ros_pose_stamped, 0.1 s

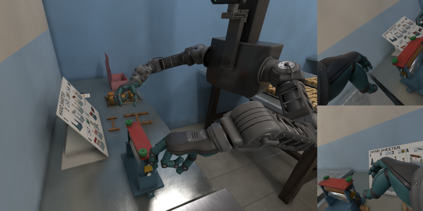R 623 -153 207, 33 72 -61, 94 -23 24, 50, tips 15 14 124, 24 79 125, 6 80 125, -10 40 66. L 732 268 245, 27 -22 -94, -72 59 -35, 50, tips 15 -14 124, 24 -79 125, 6 -80 125, -10 -41 65. Base. Camera 949 498 588, -54 -69 -48, -80 61 3
right_pose: {position: {x: 0.6227, y: -0.1525, z: 0.2069}, orientation: {x: -0.674, y: -0.594, z: -0.401, w: 0.178}}
right_gripper: {position: 0.0503}
right_thumb: {thumb_x: 0.0153, thumb_y: 0.0142, thumb_z: 0.1241}
right_index: {index_x: 0.0236, index_y: 0.0792, index_z: 0.1251}
right_middle: {middle_x: 0.0061, middle_y: 0.0797, middle_z: 0.1248}
right_ring: {ring_x: -0.0103, ring_y: 0.0400, ring_z: 0.0664}
left_pose: {position: {x: 0.7320, y: 0.2684, z: 0.2453}, orientation: {x: -0.421, y: 0.890, z: -0.159, w: 0.076}}
left_gripper: {position: 0.0499}
left_thumb: {thumb_x: 0.0148, thumb_y: -0.0143, thumb_z: 0.1243}
left_index: {index_x: 0.0241, index_y: -0.0789, index_z: 0.1250}
left_middle: {middle_x: 0.0064, middle_y: -0.0795, middle_z: 0.1251}
left_ring: {ring_x: -0.0097, ring_y: -0.0407, ring_z: 0.0654}
base: {forward: 0.0000, left: 0.0000, turn_left: 0.000}

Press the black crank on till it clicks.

right_pose: {position: {x: 0.6209, y: -0.1565, z: 0.2136}, orientation: {x: -0.675, y: -0.603, z: -0.390, w: 0.168}}
right_thumb: {thumb_x: 0.0154, thumb_y: 0.0140, thumb_z: 0.1241}
right_index: {index_x: 0.0236, index_y: 0.0794, index_z: 0.1251}
right_ring: {ring_x: -0.0103, ring_y: 0.0400, ring_z: 0.0665}
left_pose: {position: {x: 0.7318, y: 0.2686, z: 0.2452}, orientation: {x: -0.421, y: 0.890, z: -0.159, w: 0.076}}
left_gripper: {position: 0.0502}
left_thumb: {thumb_x: 0.0149, thumb_y: -0.0138, thumb_z: 0.1243}
left_index: {index_x: 0.0241, index_y: -0.0790, index_z: 0.1250}
left_middle: {middle_x: 0.0063, middle_y: -0.0796, middle_z: 0.1250}
left_ring: {ring_x: -0.0097, ring_y: -0.0405, ring_z: 0.0649}
